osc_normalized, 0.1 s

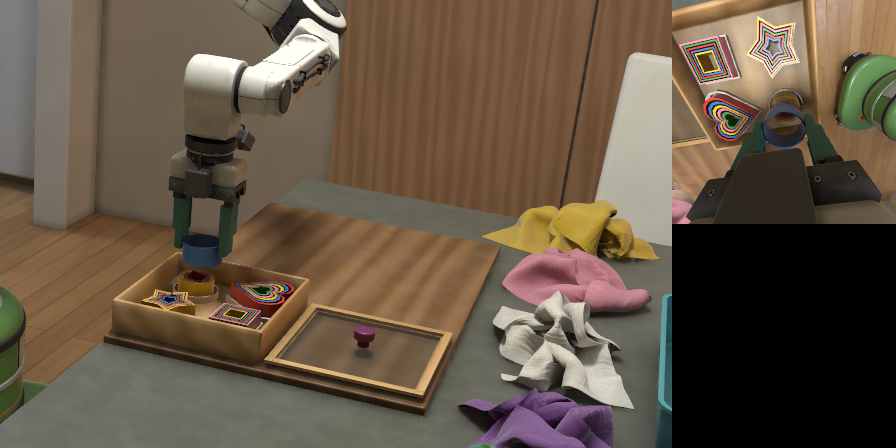R 646 -187 102, 0 0 -100, -99 -15 0, 55. Base. Camera 1384 -1467 643, -37 87 -32, 90 42 11

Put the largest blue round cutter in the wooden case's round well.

[-0.004, -0.003, -0.015, 0.000, 0.000, 0.000, -0.10, 0.000, 0.000, 0.000]
